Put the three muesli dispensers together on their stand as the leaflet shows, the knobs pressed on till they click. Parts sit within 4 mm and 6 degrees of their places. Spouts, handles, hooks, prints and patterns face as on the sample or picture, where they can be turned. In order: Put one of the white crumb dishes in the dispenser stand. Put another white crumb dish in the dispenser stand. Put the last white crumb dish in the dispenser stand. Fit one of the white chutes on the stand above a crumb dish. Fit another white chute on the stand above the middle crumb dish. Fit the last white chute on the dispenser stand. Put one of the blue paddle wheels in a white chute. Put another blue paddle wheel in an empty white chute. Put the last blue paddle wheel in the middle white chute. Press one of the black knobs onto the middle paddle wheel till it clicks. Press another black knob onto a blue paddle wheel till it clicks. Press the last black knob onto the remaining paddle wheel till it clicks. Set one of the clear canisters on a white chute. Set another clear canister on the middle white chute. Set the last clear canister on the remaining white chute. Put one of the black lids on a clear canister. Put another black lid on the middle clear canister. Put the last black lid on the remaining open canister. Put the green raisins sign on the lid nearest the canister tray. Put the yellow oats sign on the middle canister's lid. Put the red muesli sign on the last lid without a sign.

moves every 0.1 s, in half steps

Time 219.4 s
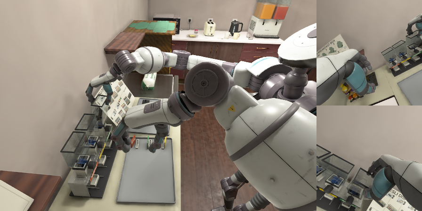C536 R426636437486599492401486505050t521523653i533594654m509594654e537614524 L489596330483599500599517498050t521477653i534407654m509407654e600587251

Rt503523495m499490497
R500500500
hold
hold
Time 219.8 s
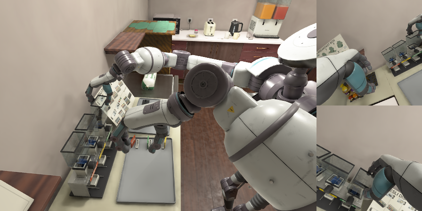C536 R426637437486599492401486505050t522523653i533594654m509594654e537614524 L488596330483599500599517498050t521477653i534407654m509407654e600587251

hold
R498508501499502503500
R496516500499504503500
R495516498
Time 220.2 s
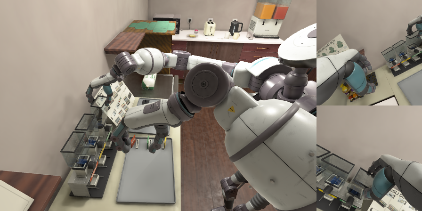C536 R426638437484598492401485506050t522523653i533594654m509594654e537615524 L489596330483599500599517498050t521477653i534407654m509407654e600587251

R490506494500502500500
R487502491503502496500
R484502490504500491500
R483504488505500488500t501522496
